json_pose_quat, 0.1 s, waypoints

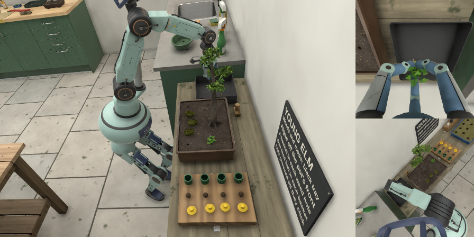R 355 288 153, 2 0 -100, 12 99 0, 3, tips 0 -9 144, 8 5 143, -9 6 143. Base. Camera 772 -783 911, -39 62 -68, 89 43 -12
{"arm": {"position": [0.355, 0.288, 0.153], "rotation": [0.011, 0.058, 0.998, 0.001], "gripper": 0.003, "thumb": [0.000, -0.009, 0.144], "index": [0.008, 0.005, 0.143], "middle": [-0.009, 0.006, 0.143]}, "base": [0.000, 0.000, 0.000]}

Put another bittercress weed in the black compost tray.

{"arm": {"position": [0.360, 0.346, 0.123], "rotation": [0.002, 0.059, 0.998, 0.002], "gripper": 0.000, "thumb": [0.000, -0.008, 0.144], "index": [0.002, 0.002, 0.140], "middle": [-0.003, 0.004, 0.141]}}
